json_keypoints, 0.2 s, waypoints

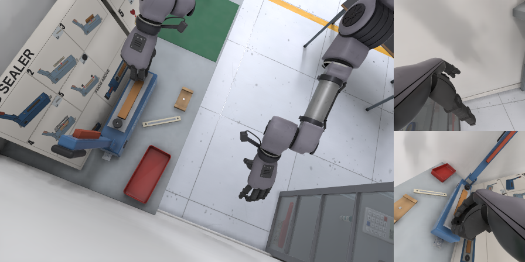R 302 -386 88, 0 -1 -100, 95 -31 0, 18, tips 16 29 124, 22 62 125, 5 62 125, -12 41 58, -27 39 53. L 568 -19 -3, 0 0 -100, -100 0 0, 96, tips 15 12 123, 26 -105 124, 5 -106 125, -16 -106 122, -40 -102 103. Base. Camera 674 -308 774, -29 14 -95, -10 98 18
{"right": {"points": [302.7, -384.4, 208.1, 284.2, -379.9, 88.1, 320.1, -391.4, 88.1], "thumb": [15.9, 29.1, 123.9], "index": [21.8, 61.7, 124.9], "middle": [5.0, 62.0, 125.3], "ring": [-11.6, 41.4, 57.6], "little": [-27.4, 38.6, 53.4]}, "left": {"points": [567.9, -18.8, 116.6, 509.9, -18.8, -3.3, 625.9, -18.9, -3.4], "thumb": [15.0, 12.0, 123.1], "index": [25.9, -105.4, 124.4], "middle": [5.0, -106.2, 125.3], "ring": [-16.1, -106.3, 121.7], "little": [-39.7, -102.0, 103.2]}, "base": [0.0, 0.0, 0.000]}

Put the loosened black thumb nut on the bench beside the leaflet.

{"right": {"points": [300.7, -385.6, 208.1, 290.5, -391.7, 88.1, 309.9, -380.0, 88.0], "thumb": [15.5, 48.0, 117.9], "index": [20.8, 52.9, 121.9], "middle": [5.0, 50.8, 121.0], "ring": [-11.7, 42.8, 55.7], "little": [-27.2, 39.0, 51.9]}, "left": {"points": [567.5, -18.4, 116.8, 509.5, -18.5, -3.2, 625.5, -18.5, -3.2]}, "base": [0.1, -0.2, 0.000]}
